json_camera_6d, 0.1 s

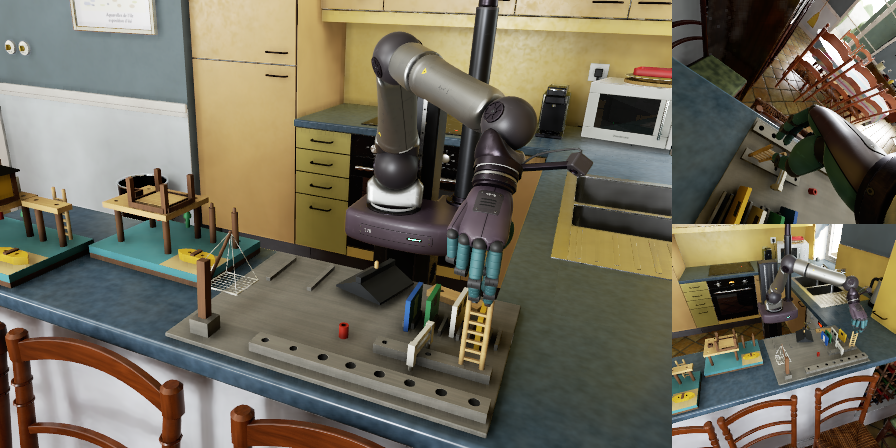R 204 89 739, -3 93 36, -43 32 -85, 21, tips 15 29 125, 24 65 125, 7 65 125, -10 40 66, -21 39 60. Base. Camera 496, 3 -93 -36
{"arm": {"position": [0.204, 0.089, 0.739], "rotation": [0.904, 0.181, -0.387, -0.426, 0.318, -0.847], "gripper": 0.021, "thumb": [0.015, 0.029, 0.125], "index": [0.024, 0.065, 0.125], "middle": [0.007, 0.065, 0.125], "ring": [-0.010, 0.040, 0.066], "little": [-0.021, 0.039, 0.060]}, "base": [0.000, 0.000, 0.000]}

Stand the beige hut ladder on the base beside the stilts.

{"arm": {"position": [0.203, 0.090, 0.740], "rotation": [0.904, 0.181, -0.387, -0.426, 0.318, -0.847], "gripper": 0.021, "thumb": [0.015, 0.029, 0.125], "index": [0.024, 0.064, 0.125], "middle": [0.007, 0.065, 0.125], "ring": [-0.010, 0.040, 0.065], "little": [-0.021, 0.039, 0.060]}, "base": [0.000, 0.000, 0.000]}
